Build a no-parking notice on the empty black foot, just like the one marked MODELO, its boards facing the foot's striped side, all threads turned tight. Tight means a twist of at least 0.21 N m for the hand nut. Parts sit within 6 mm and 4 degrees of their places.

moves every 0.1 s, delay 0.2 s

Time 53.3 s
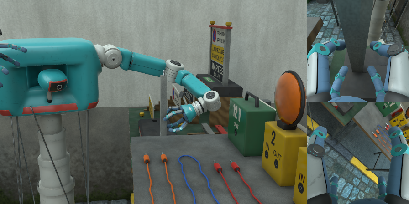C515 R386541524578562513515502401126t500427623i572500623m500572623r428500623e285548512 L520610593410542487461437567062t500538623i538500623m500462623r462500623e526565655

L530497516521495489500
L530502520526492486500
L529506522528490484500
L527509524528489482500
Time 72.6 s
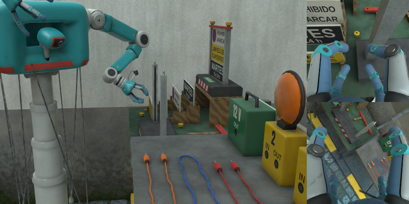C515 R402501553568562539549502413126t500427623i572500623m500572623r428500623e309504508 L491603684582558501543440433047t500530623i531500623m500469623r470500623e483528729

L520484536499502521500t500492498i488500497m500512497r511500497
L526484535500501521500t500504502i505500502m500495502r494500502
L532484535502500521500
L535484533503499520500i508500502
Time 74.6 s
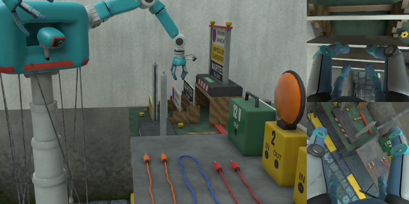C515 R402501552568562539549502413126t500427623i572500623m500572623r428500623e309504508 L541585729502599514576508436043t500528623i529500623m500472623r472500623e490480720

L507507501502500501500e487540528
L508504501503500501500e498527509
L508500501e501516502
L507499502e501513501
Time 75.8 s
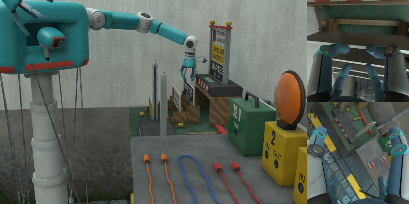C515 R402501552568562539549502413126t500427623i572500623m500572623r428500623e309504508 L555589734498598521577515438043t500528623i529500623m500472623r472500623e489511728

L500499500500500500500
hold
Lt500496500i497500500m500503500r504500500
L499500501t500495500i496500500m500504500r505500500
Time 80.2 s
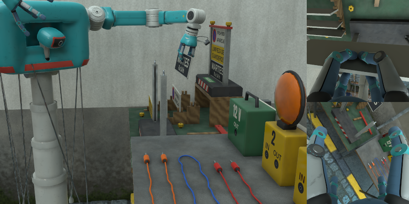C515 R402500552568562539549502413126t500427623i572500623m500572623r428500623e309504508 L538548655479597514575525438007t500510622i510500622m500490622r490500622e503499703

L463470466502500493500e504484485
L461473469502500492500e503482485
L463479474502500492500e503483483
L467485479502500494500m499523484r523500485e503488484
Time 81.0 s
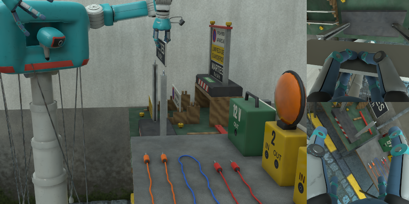C515 R402501552568562539549502413126t500427623i572500623m500572623r428500623e309504508 L511532631497598520578514439007t500510622i510500622m500490622r490500622e506488692

hold
hold
L499500501
L499502501
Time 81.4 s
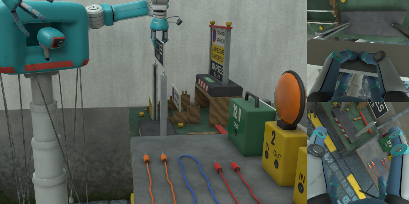C515 R402501552568562539549502413126t500427623i572500623m500572623r428500623e309504508 L510532631498598520578514439007t500510622i510500622m500490622r490500622e506488692

L499505501499500501500
L499508501
L499511502498500500500
L500512501498500500500
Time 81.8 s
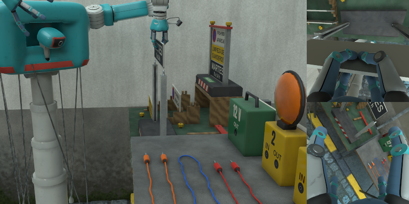C515 R402501552568562539549502413126t500427623i572500623m500572623r428500623e309504508 L509534631497598519578514439007t500510622i510500622m500490622r490500622e506489693

L500512501
L499512501499500501500
L499510501
L499508501
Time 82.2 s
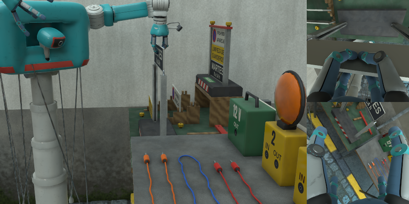C515 R402501552568562539549502413126t500427623i572500623m500572623r428500623e309504508 L509540631497598517578513439007t500510622i510500622m500490622r490500622e506490694

L499507501
L500505501
L500503501i477501484m499523484r523501485
L499502501i477501484m499523484r523501485
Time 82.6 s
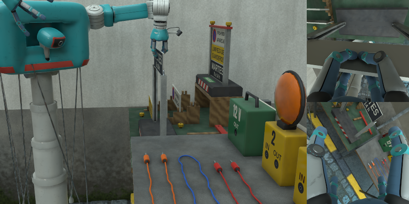C515 R402501552568562539549502413126t500427623i572500623m500572623r428500623e309504508 L509544631496599517578513439007t500510622i510500622m500490622r490500622e506492694

Li477501484m499523484r523501485
Li477501484m499523484r523501485
Li477501484m499523484r523501485
Li477501484m499523484r523501485
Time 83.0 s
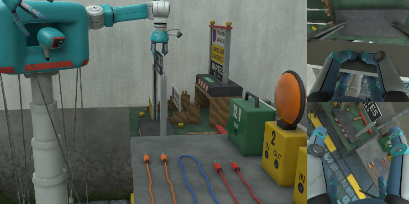C515 R402501552568562539549502413126t500427623i572500623m500572623r428500623e309504508 L509545631496599517578513439007t500510622i510500622m500490622r490500622e506492694

Li477501484m499523484r523501485
L500502500i477501484m499523484r523501485
L499507500i477501484m498523484r523501485
L499515501i477501484m498523484r523501485
L499522501i477501484m498523484r523501485
L499528501i477501484m498523484r523501485
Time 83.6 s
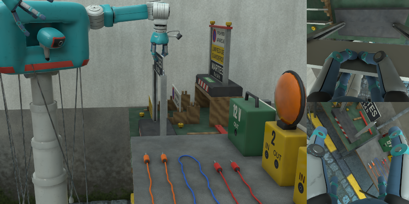C515 R402501552568562539549502413126t500427623i572500623m500572623r428500623e309504508 L509549631496599517578514439007t500510622i510500622m500490622r490500622e506494694

L500533500i477501484m498523484r523501485
L500535500i477501484m498523484r523501485
L499535500i477501484m498523484r523501485
L499535501i477501484m498523484r523501485
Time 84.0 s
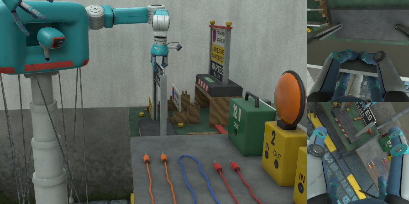C515 R402501552568562539549502413126t500427623i572500623m500572623r428500623e309504508 L510563631496598517578514439007t500510622i510500622m500490622r490500622e506500693

L499535501i477501483m498523484r523501485
L499535501500501499500i477501483m498523484r523501485
L499535501i477501483m498523484r523501485
L499535500i477501483m498523484r523501485
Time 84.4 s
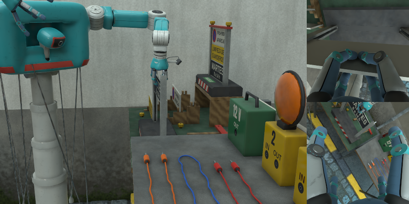C515 R402501552568562539549502413126t500427623i572500623m500572623r428500623e309504508 L509577631496598517578514439007t500510622i510500622m500490622r490500622e507505692

L500536500i477501483m498523484r523501485
L499535500i477501483m498523484r523501485
L499535501i477501483m498523484r523501485
L499534501i477501483m498523484r523501485
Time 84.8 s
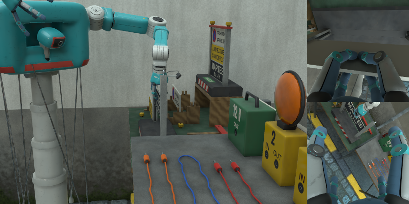C515 R402501552568562539549502413126t500427623i572500623m500572623r428500623e309504508 L510596631497598517578513439007t500510622i510500622m500490622r490500622e506516689

L499532501i477501483m498523484r523501485
L500527500i477501483m498523484r523501485
L500521500i477501483m498523484r523501485
L499514500t499484490i477501483m498523484r523501485
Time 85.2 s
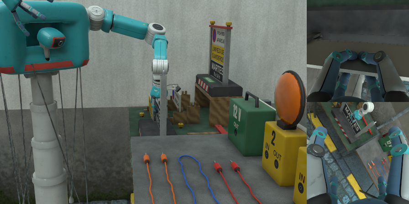C515 R402501552568562539549502413126t500427623i572500623m500572623r428500623e309504508 L509609631497598517578513439007t500510622i510500622m500490622r490500622e505523687

L499509501t500488493i482501488m498518489r518501489
L499505501t500496498i493500497m499507497r506500497
L500502501t500501500i501500500m500499500r499500500
Lt500502500i502500500m500498500r498500500
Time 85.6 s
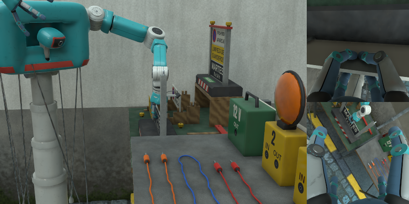C515 R402501552568562539549502413126t500427623i572500623m500572623r428500623e309504508 L510616631497598517578513438008t500511623i511500622m500489623r489500623e504528685

Lt500503500i503500500m500497500r497500500
Lt500504499i504500499m500496499r496500499
Lt500509500i510500500m500491500r490500500
Lm500491500
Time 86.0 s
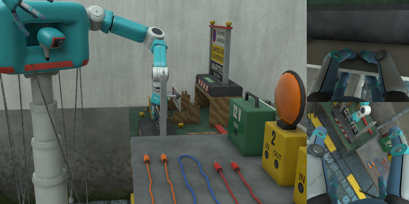C515 R402501552568562539549502413126t500427623i572500623m500572623r428500623e309504508 L510616631497598517578513438015t500514623i514500623m500486623r486500623e503528685

Li506500501m500494501r494500501
hold
L499496500
L499492500
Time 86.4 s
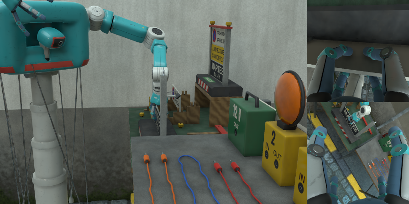C515 R402501552568562539549502413126t500427623i572500623m500572623r428500623e309504508 L510616631497598517578513438030t500522623i522500623m500478623r478500623e503528685

L500486500e503489501
L501480501t500503500i503500500m500497500r497500500
L505474505499500501500t500507500i507500500m500494500r493500500
L509471511498499503500t500506500i506500500m500494500r494500500
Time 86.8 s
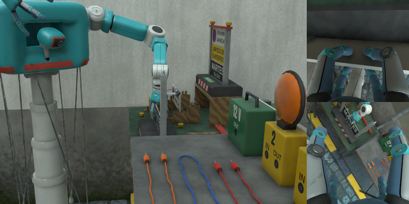C515 R402500552568562539549502413126t500427623i572500623m500572623r428500623e309504508 L510611631497599517578513438032t500523623i523500623m500477623r477500623e505524686

L516471521497498505500
L522474531495498507500
L525480541494497508500
L524486547494497508500
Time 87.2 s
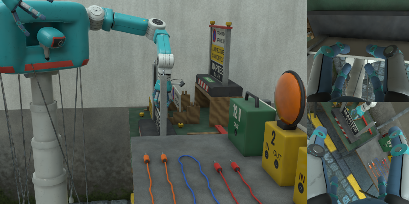C515 R402501552568562539549502413126t500427623i572500623m500572623r428500623e309504508 L515600637492599513578515439043t500529623i528500623m500472623r472500623e505517692

L520491551495497508500
L515493554497498507500
L508496555499499505500
L501500556501500503500
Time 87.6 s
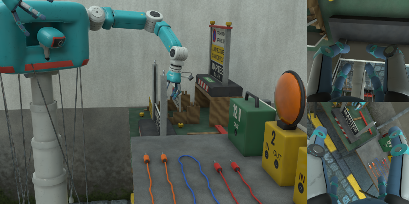C515 R402501552568562539549502413126t500427623i572500623m500572623r428500623e309504508 L524595658479598505579519441044t500529623i528500623m500472623r472500623e502507706

L494503556503501501500
L489504555505501499500
L484506553507502497500
L480509551508503496500
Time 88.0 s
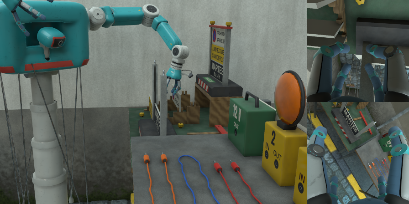C515 R402501552568562539549502413126t500427623i572500623m500572623r428500623e309504508 L523596685477597508578524442044t500529623i528500623m500472623r472500623e496497718

L476511549509503495500
L473513547509503494500
L471516545509504494500
L470518542510504494500
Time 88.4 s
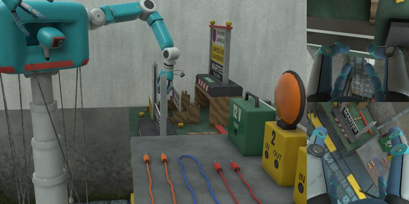C515 R402501552568562539549502413126t500427623i572500623m500572623r428500623e309504508 L513601706485596521577525442044t500529623i528500623m500472623r472500623e491490723

L472520537509503495500
L476520530507502496500
L483517521504502497500
L490512513502501498500
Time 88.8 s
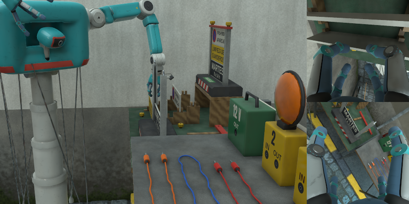C515 R402501552568562539549502413126t500427623i572500623m500572623r428500623e309504508 L503609721492594533576527441044t500529623i528500623m500472623r472500623e490491725

L496506507
L499501503501500500500
hold
hold
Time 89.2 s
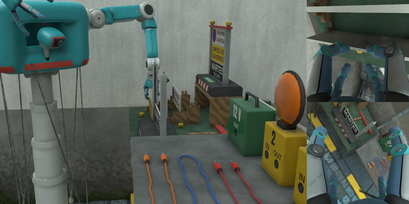C515 R402501552568562539549502413126t500427623i572500623m500572623r428500623e309504508 L499614726495593536576527441044t500529623i528500623m500472623r472500623e490495726

L500501500t500498500i497500500m500503500r503500500
L500504501t500495500i495500500m500505500r506500500
L500508503500501499500i495500500m500505500
L500512505t500495500i495500500m500506500r506500500
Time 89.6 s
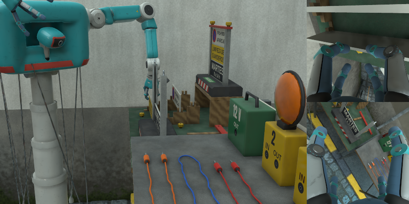C515 R402501552568562539549502413126t500427623i572500623m500572623r428500623e309504508 L500614726495593537576527441042t500528623i527500623m500473623r473500623e490495726

L499516507500500499500i498500500m500503500r502500500
L499518508500500499500t500495498i492500497m500508497r508500497
L500518507t500498500i498500500m500502500r502500500
L500516506t500496498i493500497m500507497r508500497
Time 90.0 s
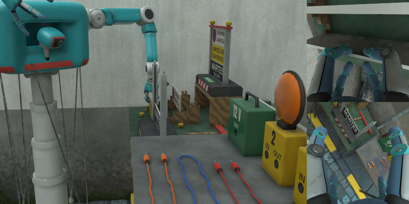C515 R402501552568562539549502413126t500427623i572500623m500572623r428500623e309504508 L499622729496593537576526441029t500521623i521500623m500479623r479500623e490502727

L499512506t500491496i487500494m500513494r513500494e501513498
L499508505t500500501i499500500m500501500r501500500e502507497
L500505502t500497499i495500498m500505498r505500498e502505497
L499503501t500493496i489500494m500511494r511500494e499504501
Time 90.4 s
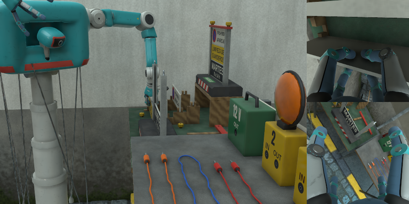C515 R402500552568562539549502413126t500427623i572500623m500572623r428500623e309504508 L499627731496593537576526441014t500515620i513500619m500488619r488500619e490507726

Lt500487493i481500489m500518489r518500489e499502501
Li483500490
Lt500492496m500515491
hold
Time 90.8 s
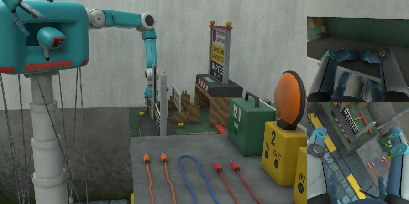C515 R402500553568562539549502413126t500427623i572500623m500572623r428500623e309504508 L499628732497593537576526441009t500512619i512500619m500490619r490500619e490508726

hold
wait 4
L500496500
L500493500
L500487500
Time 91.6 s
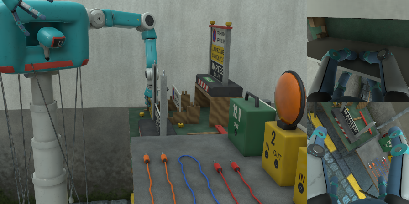C515 R402501552568562539549502413126t500427623i572500623m500572623r428500623e309504508 L499628732497593537576526441009t500512619i512500619m500490619r490500619e490508726

L500482500
L502473498
L504467495
L508462488500499501500
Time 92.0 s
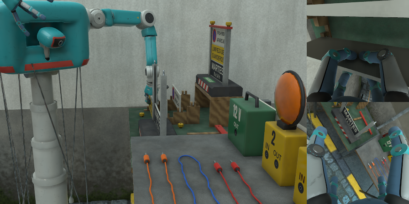C515 R402501552568562539549502413126t500427623i572500623m500572623r428500623e309504508 L499624732497593537576526441009t500512619i512500620m500490619r490500619e490504726

L512460482499498503500
L518460474498498504500
L521463469499498505500
L523467464499498505500
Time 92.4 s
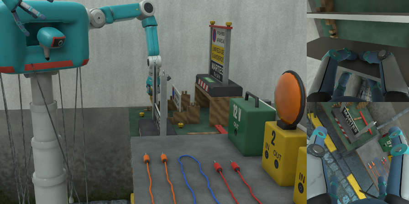C515 R402501552568562539549502413126t500427623i572500623m500572623r428500623e309504508 L504606726494593536577528442009t500512619i512500620m500490619r490500619e489488725

L524470462498498505500i483499489r514499491
L524472459498498505500
L523475458498498505500
L523475457498497505500
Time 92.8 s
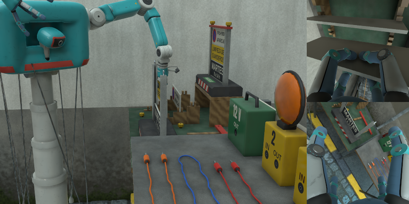C515 R402501552568562539549502413126t500427623i572500623m500572623r428500623e309504508 L512594712487593534576531443009t500512619i512500620m500490619r490500619e490485723

L522475457498497505500
L520475456499498505500
L519475455499499504500
L517475455499498504500
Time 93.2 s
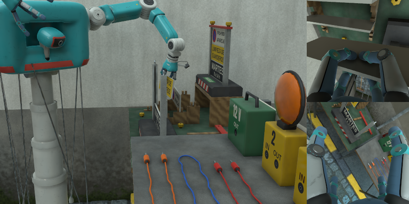C515 R402501552568562539549502413126t500427623i572500623m500572623r428500623e309504508 L522583693478593530576535445009t500512619i512500619m500490619r490500619e494490719

L515474456499498503500
L513472455499499502500t500493496i483499489m501515490r514499491
L510471454i483499489m501515490r514499491
L505470455i482499489m501515490r514499491e513504469
